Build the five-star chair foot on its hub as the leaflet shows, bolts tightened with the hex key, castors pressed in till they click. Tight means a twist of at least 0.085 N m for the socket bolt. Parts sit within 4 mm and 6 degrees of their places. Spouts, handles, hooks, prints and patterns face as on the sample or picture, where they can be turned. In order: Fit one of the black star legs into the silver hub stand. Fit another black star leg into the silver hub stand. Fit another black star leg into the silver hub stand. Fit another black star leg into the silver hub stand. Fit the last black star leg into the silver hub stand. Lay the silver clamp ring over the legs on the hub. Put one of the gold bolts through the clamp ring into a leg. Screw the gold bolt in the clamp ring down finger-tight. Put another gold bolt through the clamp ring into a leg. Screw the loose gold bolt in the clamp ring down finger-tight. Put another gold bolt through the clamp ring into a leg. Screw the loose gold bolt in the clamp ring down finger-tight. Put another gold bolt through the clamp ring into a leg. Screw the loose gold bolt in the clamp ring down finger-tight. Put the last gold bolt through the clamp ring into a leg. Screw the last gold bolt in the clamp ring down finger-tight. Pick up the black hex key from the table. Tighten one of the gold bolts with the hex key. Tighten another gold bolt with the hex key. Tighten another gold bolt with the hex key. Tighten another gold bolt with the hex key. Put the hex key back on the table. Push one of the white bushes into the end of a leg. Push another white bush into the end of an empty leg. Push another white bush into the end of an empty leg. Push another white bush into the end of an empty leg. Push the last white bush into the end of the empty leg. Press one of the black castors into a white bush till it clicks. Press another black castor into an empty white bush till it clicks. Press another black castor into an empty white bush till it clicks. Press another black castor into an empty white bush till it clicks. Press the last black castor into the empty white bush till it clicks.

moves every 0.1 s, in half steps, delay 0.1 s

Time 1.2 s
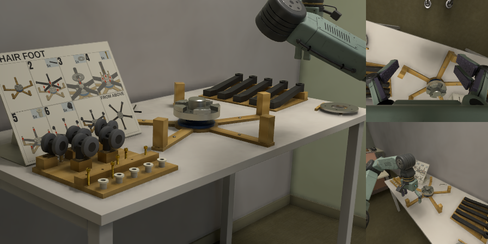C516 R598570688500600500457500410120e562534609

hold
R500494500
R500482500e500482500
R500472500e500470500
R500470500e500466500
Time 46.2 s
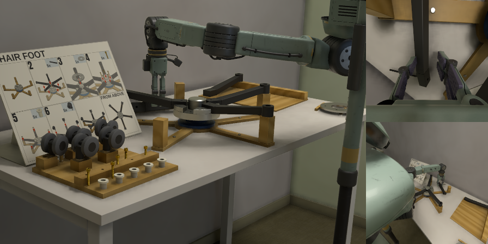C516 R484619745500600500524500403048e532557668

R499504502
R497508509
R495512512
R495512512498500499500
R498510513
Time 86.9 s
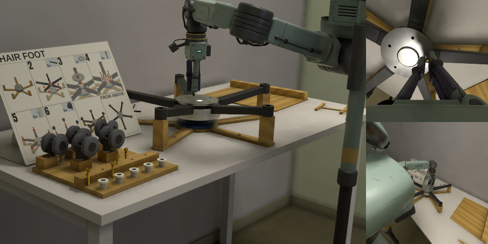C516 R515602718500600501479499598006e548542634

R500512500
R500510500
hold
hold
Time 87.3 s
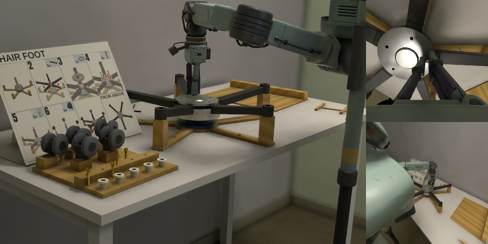C516 R515604719500600501479499598007e548543633

hold
hold
R499500498500500500508
hold
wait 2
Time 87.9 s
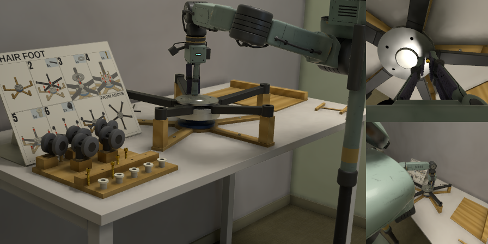C516 R515604718500600501479499598015e548543633

R494500502
R485504498498500501500
R479504492
R482504482
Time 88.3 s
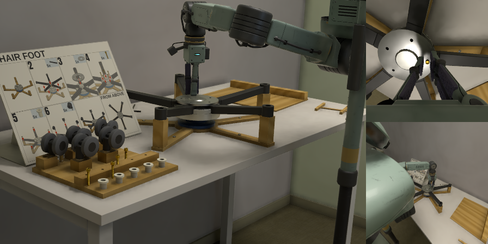C516 R514604718500600501478499598015e547543634

R496500480
R512500486
R524500491498500499500
R531500499
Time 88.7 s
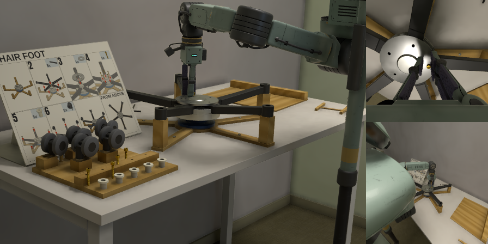C516 R512605717499600502478498598017e548543633

R535500498
R539500492
R531500499
R511500517
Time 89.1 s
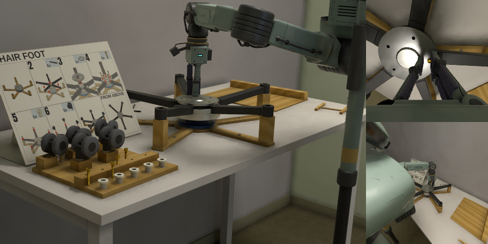C516 R516605718498600502478498597016e549542632

R491500526
R462500520
R460502499
R475500478
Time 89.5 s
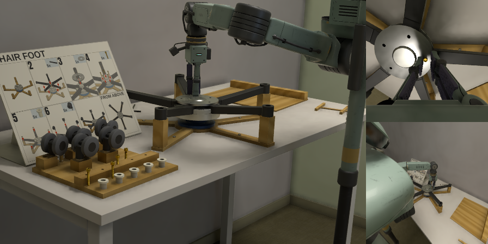C516 R514605719501600499478501598016e546543636

R495500468
R515500475
R527498492
R533500498
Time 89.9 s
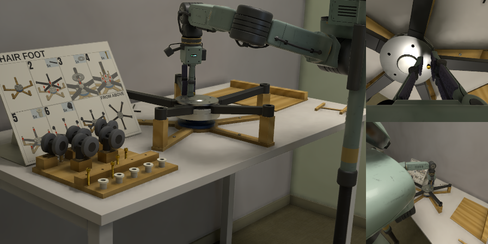C516 R513605717499600502478498598017e548543633

R533500498
R535500492
R531500499497502497500
R511500517
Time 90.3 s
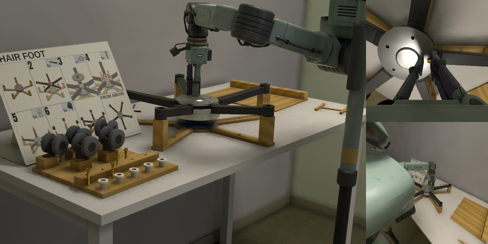C516 R516605718497600502478498597017e549542632

R491500526e474508537
R466500520e479512527
R460500499
R475498478
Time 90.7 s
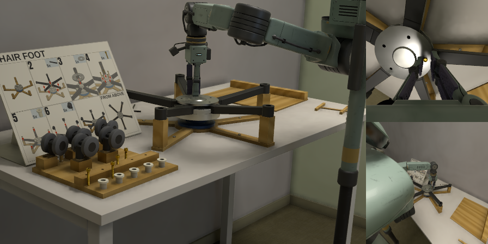C516 R514605720501600499479501598016e546543636

R495500468
R516500476
R527500492
R531500499
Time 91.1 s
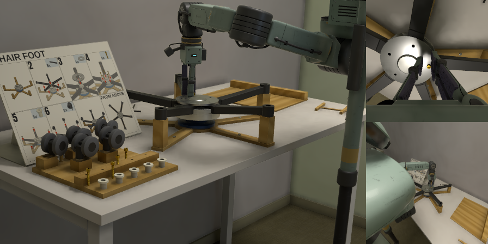C516 R512605717499600501479498598017e548543633

R535500498
R537500491
R531500499
R511500517
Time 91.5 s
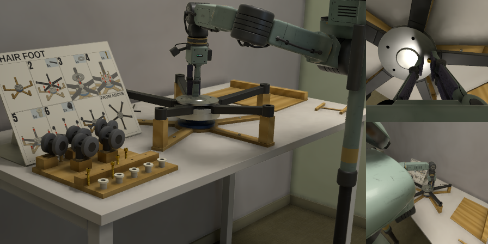C516 R516605718498600501478498598016e549542632

R492500528
R469498522
R462500499
R475500478
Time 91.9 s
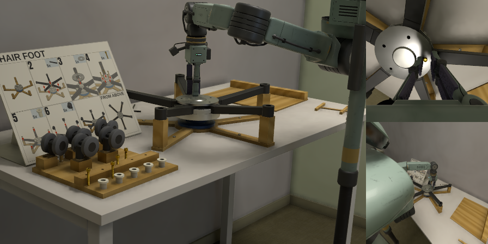C516 R515605720500600499479501598017e546542636

R493500469
R515500475
R526500490
R534500500
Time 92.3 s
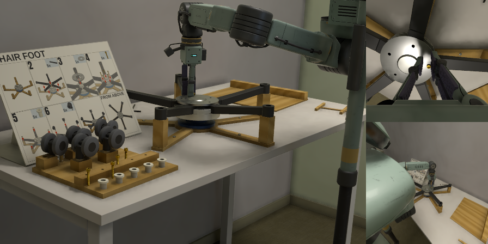C516 R512605717499600502479498598017e548543633

R535500498
R538500493
R529500500
R511500516
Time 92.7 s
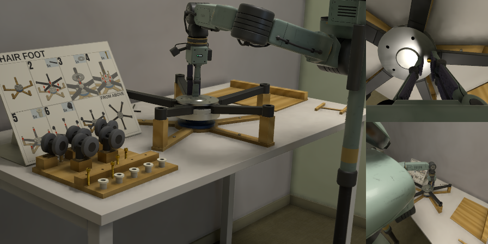C516 R516605718497600502478498598017e549542632

R481500520
R456500520
R460502499
R475500478e506514484
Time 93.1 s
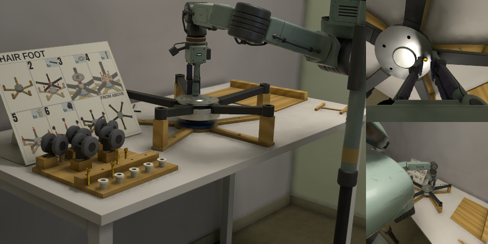C516 R515605720501600499479501598017e546542636

R495500468e517510468
R515500475
R526498490
R531500499
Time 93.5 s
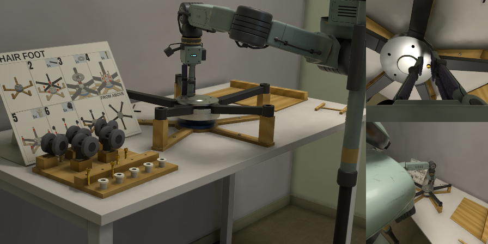C516 R512605717499600501479498598017e548543633

R533500498
R538500493
R531500499
R511500517
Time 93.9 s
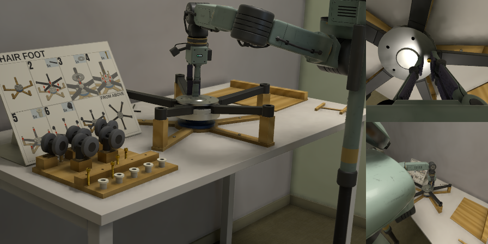C516 R516605718498600502478498598016e549542632

R482500522
R458500519
R461504503
R475502493
